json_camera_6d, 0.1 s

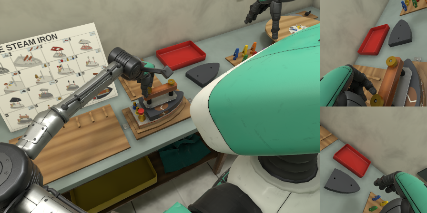R 325 -256 691, 2 66 75, -45 -66 60, 96, tips 15 -12 123, 21 106 124, 4 106 125, -13 107 122, -28 104 102. L -41 -59 728, 2 63 78, -25 75 -61, 19, tips 15 -23 125, 15 -71 126, 6 -43 74, -10 -40 66, -21 -39 59. Base. Camera 655, -2 -67 -75
{"right": {"position": [0.325, -0.256, 0.691], "rotation": [-0.892, 0.349, -0.288, -0.452, -0.661, 0.599], "gripper": 0.096, "thumb": [0.015, -0.012, 0.123], "index": [0.021, 0.106, 0.124], "middle": [0.004, 0.106, 0.125], "ring": [-0.013, 0.107, 0.122], "little": [-0.028, 0.104, 0.102]}, "left": {"position": [-0.041, -0.059, 0.728], "rotation": [0.967, 0.185, -0.173, -0.253, 0.754, -0.607], "gripper": 0.019, "thumb": [0.015, -0.023, 0.125], "index": [0.015, -0.071, 0.126], "middle": [0.006, -0.043, 0.074], "ring": [-0.010, -0.040, 0.066], "little": [-0.021, -0.039, 0.059]}, "base": [0.000, 0.000, 0.000]}

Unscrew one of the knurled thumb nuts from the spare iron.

{"right": {"position": [0.325, -0.256, 0.691], "rotation": [-0.892, 0.350, -0.287, -0.452, -0.661, 0.599], "gripper": 0.096, "thumb": [0.015, -0.012, 0.123], "index": [0.021, 0.106, 0.124], "middle": [0.004, 0.106, 0.125], "ring": [-0.013, 0.107, 0.122], "little": [-0.028, 0.104, 0.102]}, "left": {"position": [-0.042, -0.060, 0.730], "rotation": [0.795, 0.448, -0.410, -0.606, 0.632, -0.483], "gripper": 0.018, "thumb": [0.015, -0.023, 0.125], "index": [0.015, -0.071, 0.125], "middle": [0.006, -0.044, 0.074], "ring": [-0.010, -0.040, 0.065], "little": [-0.021, -0.039, 0.059]}, "base": [0.000, 0.000, 0.000]}
